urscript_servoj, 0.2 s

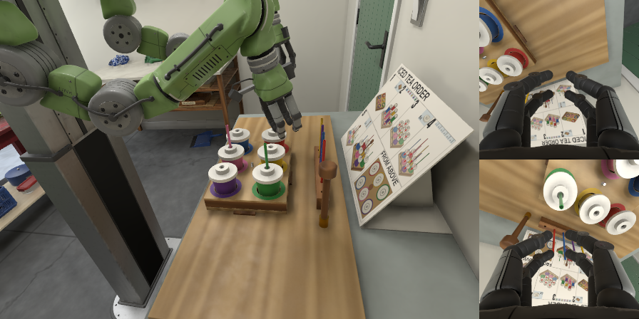R joints -18 -1 46 77 130 137 31, 537 -40 233, 23 11 -97, -44 90 0, 19, tips 18 -17 147, 18 17 147, -18 17 146, -18 -17 146. L joints 22 -11 64 69 69 -144 -76, 513 317 253, 23 -12 -97, 45 89 0, 20, tips 18 18 146, 18 -18 147, -18 -18 147, -18 17 147. Torso joints 819. Base. Camera 579 -597 524, -23 80 -55, 97 20 -12
servoj([-0.3125, -0.0181, 0.8074, 1.3447, 2.2733, 2.3954, 0.5357]) # right
rq_move(217) # right
set_thumb([0.018, -0.017, 0.147]) # right
set_index([0.018, 0.017, 0.147]) # right
set_middle([-0.018, 0.017, 0.146]) # right
set_ring([-0.018, -0.017, 0.146]) # right
servoj([0.3778, -0.1905, 1.1115, 1.2006, 1.2124, -2.5218, -1.3239]) # left
rq_move(216) # left
set_thumb([0.018, 0.018, 0.146]) # left
set_index([0.018, -0.018, 0.147]) # left
set_middle([-0.018, -0.018, 0.147]) # left
set_ring([-0.018, 0.017, 0.147]) # left
set_torso([0.819])
set_base([0.000, 0.000, 0.0000])

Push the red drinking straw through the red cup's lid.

servoj([-0.3061, 0.2432, 0.6494, 1.1628, 2.3707, 2.2526, 0.6239]) # right
set_thumb([0.018, -0.018, 0.147]) # right
set_middle([-0.018, 0.018, 0.146]) # right
servoj([0.3779, -0.1898, 1.1117, 1.1993, 1.2132, -2.5222, -1.3237]) # left
rq_move(215) # left
set_index([0.018, -0.017, 0.147]) # left
set_ring([-0.018, 0.017, 0.146]) # left
set_base([0.000, 0.000, 0.0001])
